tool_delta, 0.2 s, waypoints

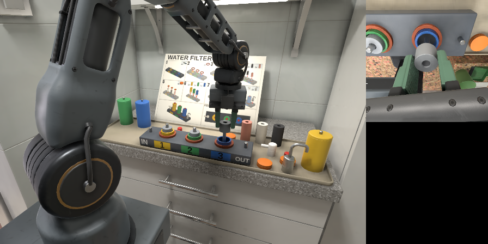R 119 249 560, 0 100 0, 98 0 -19, 32. Camera 364, -1 40 91, 100 2 0

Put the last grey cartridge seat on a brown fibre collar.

R500500506500500500497
